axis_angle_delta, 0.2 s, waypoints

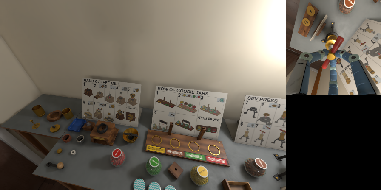R 420 -457 253, 2 -2 -100, 100 4 2, 17, tips 0 -23 147, 11 6 147, -12 7 146. Base. Camera 56 225 707, 76 15 -64, 19 -98 0

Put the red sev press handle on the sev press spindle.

position: -0.1 -0.7 -1.0; rotation: -0.57 0.05 -0.82 0.8; gripper: 0.2; thumb: 0.0 1.3 -0.5; index: -1.1 -0.9 -0.7; middle: 1.2 -1.0 -0.7
